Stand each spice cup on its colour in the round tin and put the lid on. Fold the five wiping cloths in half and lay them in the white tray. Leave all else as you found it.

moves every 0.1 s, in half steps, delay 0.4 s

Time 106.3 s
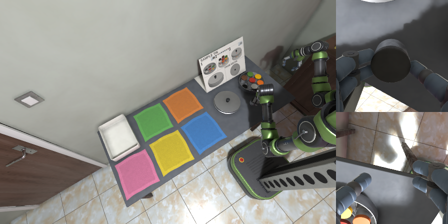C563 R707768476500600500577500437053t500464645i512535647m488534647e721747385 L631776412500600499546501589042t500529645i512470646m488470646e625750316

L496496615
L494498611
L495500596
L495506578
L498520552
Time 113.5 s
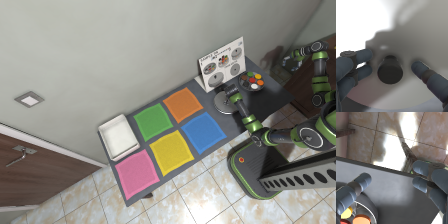C563 R707768475500600500577500437053t500464645i512535647m488534647e721747385 L586790419500600500545500590050t500534645i512467646m488467647e614747326

Lt500495500m500505500
Lt500496500i500505500m500505500
Lt500496500i500505500m500505500
Lt500496500i500505500m500505500
Lt500496500i500505500m500505500
Lt500496500i500504500m500505500
Lt500496500i500504500m500505500
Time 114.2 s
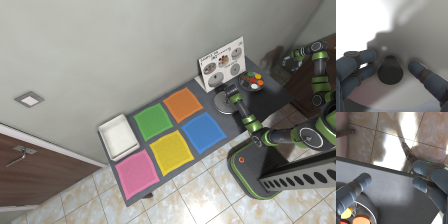C563 R707768475500600500577500437053t500464645i512535647m488534647e721747385 L586790419500600500545500590039t500528645i512473646m488473647e615748326

Lt500496500i500504500m500505500
Lt500496500i500504500m500505500
Lt500496500i500504500m500505500
Lt500496500i500504500m500505500
Lt500496500i500504500m500500499
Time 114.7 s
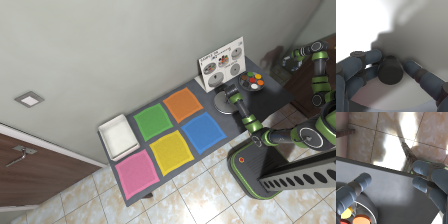C563 R707768475500600500577500437053t500464645i512535647m488534647e721747385 L586790419500600500545500590027t500523645i512479646m488479647e615748326

Lt500501500i500504500m500499499
Li500504500m500499500
Li500505500
Lt500497499i500501499m500501499
Lt500492498i500504498m500505498
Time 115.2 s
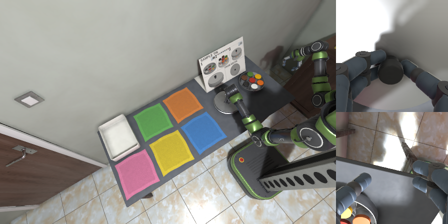C563 R707768475500600500577500437053t500464645i512535647m488534647e721747385 L586790419500600500545500590017t500518645i512484646m488484647e615748326

Li500504498m500505498
Lt500493498i500505498m500505499
Lt500492497i500507497m500507498
Lt500491497i500508497m500508498
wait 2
L500486498
L500472498
L500456498
L500446498t500491497m500510497
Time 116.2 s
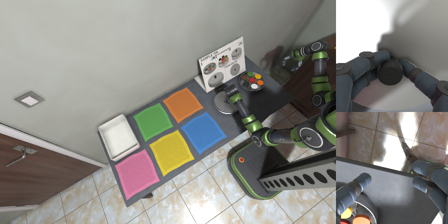C563 R707768475500600500577500437053t500464645i512535647m488534647e722747385 L586790419500600500545500590013t500516645i512488646m488484646e615748326

L500438498t500490496i500508497m500510496
L504438501t500489496i500509497m500512496
L518446511500502500500t500487495i500510497m500513495
L535458524t500487494
L552474541t500486494i500510496m500514495
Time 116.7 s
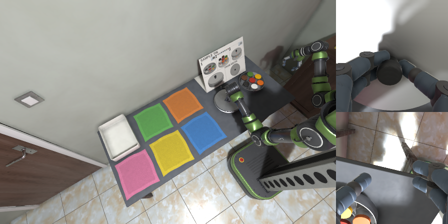C563 R707768475500600500577500437053t500464645i512535647m488534647e722747385 L586782419500600500544500590012t500515645i512489646m488484646e614747327

L567486551
L574494557
L578496559
L580498559
L580496559
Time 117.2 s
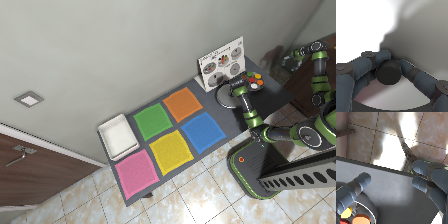C563 R707768475500600500577500437053t500464645i512535647m488534647e721747385 L594774425500600500545500589010t500514644i512491646m488484647e614746332

L580496559
L578496559
L578496559t500487495i500508497m500515494
L578496559
L578496559
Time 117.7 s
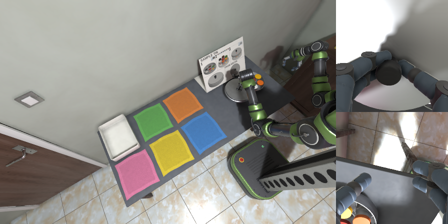C563 R707768476500600500577500437053t500464645i512535647m488534647e721747385 L611774438500600500545500589010t500514644i512491646m488484647e618742341

L578496559
L576496559
L574496557
L565498549
L554502539
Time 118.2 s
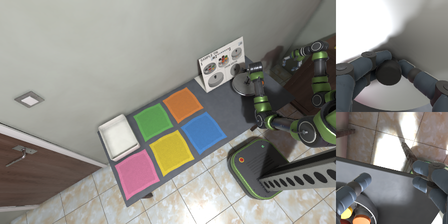C563 R707768476500600500577500437053t500464645i512535647m488534647e722747385 L628774452500600500545500589010t500514644i512491646m488484647e624737352

L536510526
L520516513
L510522504
L502520500
L500514498t500488495i500507497m500516493
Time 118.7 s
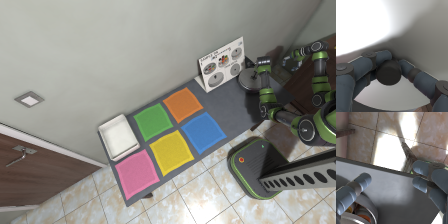C563 R707768476500600500577500437053t500464645i512535647m488534647e721747385 L641775463500600500545500589010t500514644i512491646m488484647e629730361

hold
hold
hold
L498498498498500502500
L496500499494500501500
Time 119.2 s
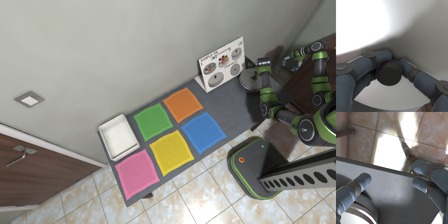C563 R707768476500600500577500437053t500464645i512535647m488534647e721747385 L642779463500600500545500589010t500514644i512490646m488484646e629730361

L496500501492500501500
L496500501494500501500
L498502500496500501500
L498502498
L501504496
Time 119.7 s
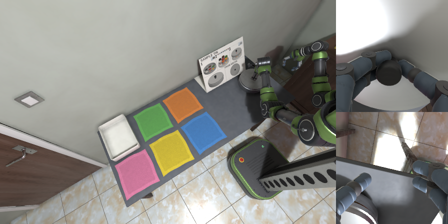C563 R707768476500600500577500437053t500464645i512535647m488534647e721747385 L642779464500600498545502589010t500514644i512490646m488484646e629730362

L499506496
L498506498
L498506498
L500504498
L500506498
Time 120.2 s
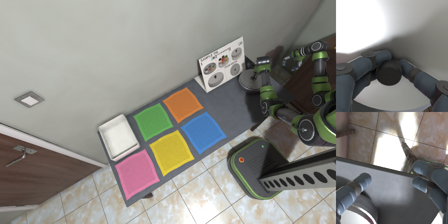C563 R707768476500600500577500437053t500464645i512535647m488534647e721747385 L642781464499600495545505589010t500514644i512490646m488484646e629728364

L501506496
L498506498
L498504498
L498504498
hold
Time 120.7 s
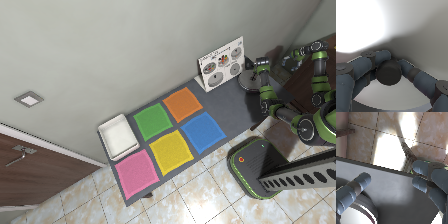C563 R707768476500600500577500437053t500464645i512535647m488534647e721747385 L642783464499600495545505589010t500514644i512490646m488484646e629728364

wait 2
L499506496
L499508496t500489496m500517493
L499510496
L499512496
L499514496
